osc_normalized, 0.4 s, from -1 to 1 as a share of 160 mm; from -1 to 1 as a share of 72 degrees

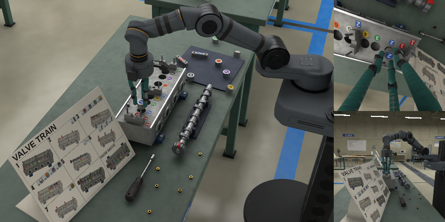R 637 253 155, -1 -1 -100, -87 49 0, 30. Base. Camera 61 1521 1320, 26 -70 -66, -94 -35 1

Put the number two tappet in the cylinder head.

[0.002, -0.001, -0.016, 0.000, 0.000, 0.000, 0.64, 0.000, 0.000, 0.000]
